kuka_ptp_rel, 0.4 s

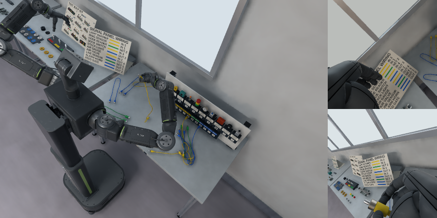R joints 85 67 -63 115 135 -55 49, 409 -105 491, -50 79 -36, 86 46 -21, 4, tips 16 26 90, 16 46 93, 6 38 52, -8 36 47, -18 35 42. L joints 48 132 -14 104 130 -81 2, 289 444 587, 0 0 -100, -100 0 0, 81, tips 13 10 103, 18 -89 104, 3 -90 105, -11 -90 102, -24 -88 86. Torso joints 795. Base. Camera -246 -717 1390, 52 32 -79, 65 -75 13

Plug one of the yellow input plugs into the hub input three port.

R: PTP_REL {A1 -5.85, A2 14.15, A3 -2.25, A4 9.06, A5 -8.48, A6 7.29, A7 1.10}
R: GRIP(0.0)
L: PTP_REL {A1 -0.15, A2 -0.04, A3 0.05, A4 -0.04, A5 -0.03, A6 0.06, A7 0.02}
